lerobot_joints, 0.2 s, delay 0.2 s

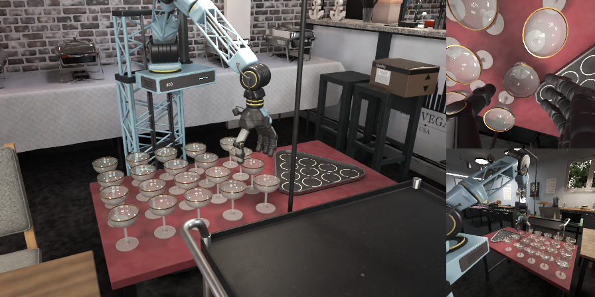R joints 29 51 31 92 -34 46 -74, 780 -109 152, 0 0 -100, 1 100 0, 102, tips 0 -63 176, 30 56 178, 0 62 178, -30 56 178. Torso joints 550. Base. Camera 1633 -997 689, -70 61 -39, 66 75 -1
{"j1.pos": 29.4, "j2.pos": 51.3, "j3.pos": 30.8, "j4.pos": 92.2, "j5.pos": -33.7, "j6.pos": 46.1, "j7.pos": -73.6, "grip.pos": 67, "thumb_x.pos": 0.0, "thumb_y.pos": -63.1, "thumb_z.pos": 176.1, "index_x.pos": 30.3, "index_y.pos": 55.9, "index_z.pos": 178.0, "middle_x.pos": 0.0, "middle_y.pos": 62.0, "middle_z.pos": 178.0, "ring_x.pos": -30.3, "ring_y.pos": 55.9, "ring_z.pos": 178.0, "t1.pos": 550.1, "forward.pos": 0.0, "left.pos": 0.0, "turn_left.pos": 0.0}

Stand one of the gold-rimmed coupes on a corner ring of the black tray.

{"j1.pos": 29.2, "j2.pos": 51.8, "j3.pos": 30.2, "j4.pos": 93.2, "j5.pos": -34.3, "j6.pos": 44.6, "j7.pos": -73.0, "grip.pos": 67, "thumb_x.pos": 0.0, "thumb_y.pos": -62.5, "thumb_z.pos": 176.2, "index_x.pos": 30.3, "index_y.pos": 55.1, "index_z.pos": 178.0, "middle_x.pos": 0.0, "middle_y.pos": 62.1, "middle_z.pos": 177.9, "ring_x.pos": -30.3, "ring_y.pos": 55.1, "ring_z.pos": 178.0, "t1.pos": 550.1, "forward.pos": 0.0, "left.pos": 0.0, "turn_left.pos": 0.0}
